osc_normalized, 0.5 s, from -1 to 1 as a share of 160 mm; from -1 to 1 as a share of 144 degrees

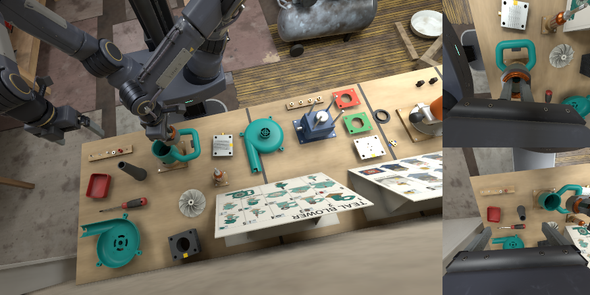R 381 -222 340, 1 0 -100, 0 100 0, 110. L 370 0 218, 0 0 -100, 99 -15 0, 16. Base. Camera 713 193 888, -36 -3 -93, 18 98 -10

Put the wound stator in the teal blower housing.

[0.000, 0.000, 0.000, 0.000, 0.000, 0.000, -1.00, 0.000, 0.000, 0.000, 0.000, 0.000, 0.000, 0.65, 0.000, -0.053, 0.000]
